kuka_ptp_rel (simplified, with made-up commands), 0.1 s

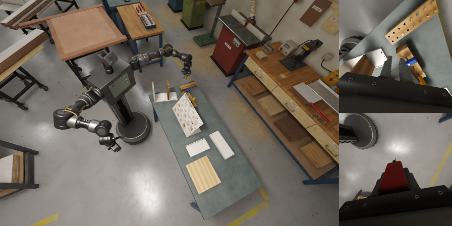R joints 144 40 -144 96 -74 37 -129, 505 -421 496, -1 1 -100, 99 -15 -1, 42. L joints 100 71 -122 58 -70 22 -1, 437 696 238, 6 -12 -99, 98 18 4, 19. Torso joints 867. Base. Camera 965 -432 1575, -26 40 -88, 81 59 4

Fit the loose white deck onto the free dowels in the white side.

R: PTP_REL {A1 0.04, A2 -0.03, A3 0.07, A4 0.12, A5 -0.02, A6 -0.01, A7 0.14}
R: GRIP(32.3)
L: PTP_REL {A1 0.02, A2 -1.52, A3 0.55, A4 2.65, A5 -0.44, A6 -2.60, A7 1.56}
